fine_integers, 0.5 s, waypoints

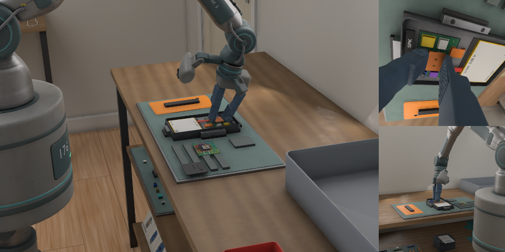R 523 282 44, -29 11 -95, -92 -29 25, 22. Base. Camera 574 -1356 706, -7 92 -39, 100 6 -4
52291,28157,4368,24072,-18141,-4616,2190,0,0,0

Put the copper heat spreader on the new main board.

52207,28162,4119,24074,-18144,-4618,1996,0,14,2
